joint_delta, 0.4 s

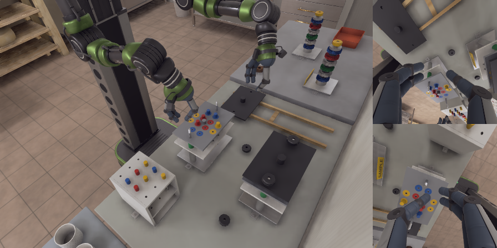R joints 1 5 101 19 -72 150, 553 -197 249, -2 0 -100, -88 -47 2, 16, tips 0 -17 146, 12 16 147, -12 16 147. L joints -5 27 69 32 -65 148, 666 85 254, -9 -20 -98, 81 -58 4, 43, tips 0 31 145, 12 -29 147, -12 -29 146. Torso joints 825. Base. Camera 952 -577 800, -49 48 -73, 77 64 -9

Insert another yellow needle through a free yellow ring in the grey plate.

R676508461610453299499t500500500i500499500m500500500 L500500500500500500501t500500500i500500500m500501500 B500500500
